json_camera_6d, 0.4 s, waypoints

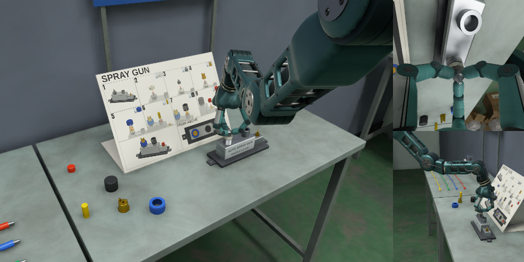R 101 10 1029, 4 94 34, 32 31 -90, 16, tips 0 -16 136, 14 8 137, -14 8 137. Base. Camera 1498, 4 -84 -54
{"arm": {"position": [0.101, 0.010, 1.029], "rotation": [0.946, -0.143, 0.292, 0.323, 0.306, -0.896], "gripper": 0.016, "thumb": [0.000, -0.016, 0.136], "index": [0.014, 0.008, 0.137], "middle": [-0.014, 0.008, 0.137]}, "base": [0.000, 0.000, 0.000]}

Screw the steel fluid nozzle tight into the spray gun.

{"arm": {"position": [0.102, 0.010, 1.030], "rotation": [0.658, -0.383, 0.648, 0.740, 0.169, -0.652], "gripper": 0.024, "thumb": [0.000, -0.021, 0.136], "index": [0.017, 0.009, 0.136], "middle": [-0.017, 0.010, 0.136]}, "base": [0.000, 0.000, 0.000]}
